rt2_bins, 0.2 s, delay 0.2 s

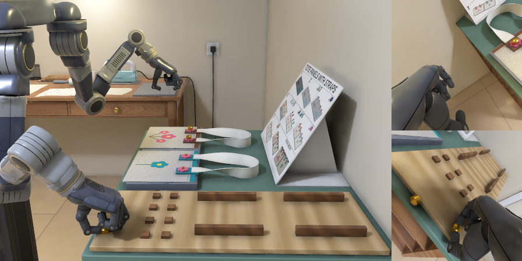R 342 -415 11, 0 0 -100, 94 35 0, 5, tips 18 32 106, 18 60 108, 6 43 68, -10 40 60, -21 40 54. L 374 439 128, 0 0 -100, -100 0 0, 30, tips 16 -16 107, 16 -78 108, 6 -44 74, -10 -40 66, -21 -39 60. Base. Camera 571 -1152 473, -5 95 -30, 100 5 -1

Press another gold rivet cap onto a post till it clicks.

0 137 150 144 128 128 128 255 127 129 127 128 128 128 128 128 126 128 128 128 128 129 127 128 128 128 128 128 128 175 128 128 128 128 128 128 128 128 128 128 128 128 128 128 128 128 128 128
